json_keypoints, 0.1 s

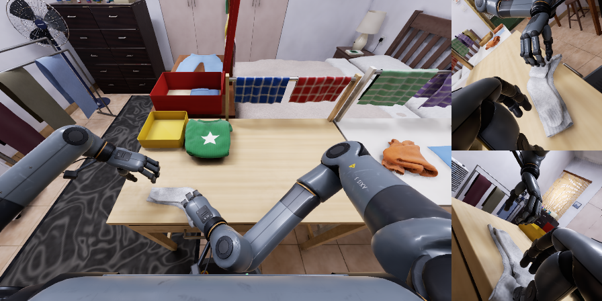R 311 112 814, 37 29 -88, 69 55 47, 30, tips 16 24 123, 26 70 124, 6 70 124, -15 70 121. L 409 296 855, 0 -6 -100, -1 100 -6, 56, tips 17 -10 124, 27 -82 124, 6 -83 125, -16 -83 121. Base. Head 0 50. Camera 127 0 1350, 64 0 -77, 0 -100 0
{"right": {"points": [266.9, 77.4, 920.4, 294.0, 98.5, 802.8, 328.2, 125.8, 826.0], "thumb": [16.4, 23.7, 123.4], "index": [25.6, 69.6, 124.4], "middle": [5.6, 69.9, 124.3], "ring": [-14.6, 69.9, 121.2]}, "left": {"points": [408.9, 302.8, 975.1, 408.8, 333.6, 853.1, 409.7, 257.9, 857.6], "thumb": [16.9, -10.2, 123.5], "index": [26.8, -82.2, 124.4], "middle": [5.6, -82.7, 124.5], "ring": [-15.8, -83.2, 120.6]}, "base": [0.0, 0.0, 0.000], "head": [-0.001, 0.872]}

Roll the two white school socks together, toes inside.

{"right": {"points": [274.5, 82.2, 931.7, 295.2, 98.4, 812.9, 325.1, 122.3, 828.5], "thumb": [17.4, 31.7, 122.4], "index": [25.6, 66.6, 124.4], "middle": [5.6, 67.9, 124.3], "ring": [-14.7, 65.2, 121.2]}, "left": {"points": [408.9, 302.9, 975.1, 408.8, 333.7, 853.0, 409.7, 258.0, 857.5], "thumb": [16.9, -10.5, 123.5], "index": [27.2, -81.7, 124.4], "middle": [5.6, -83.0, 124.6], "ring": [-16.3, -83.3, 120.6]}, "base": [0.0, 0.2, 0.000]}
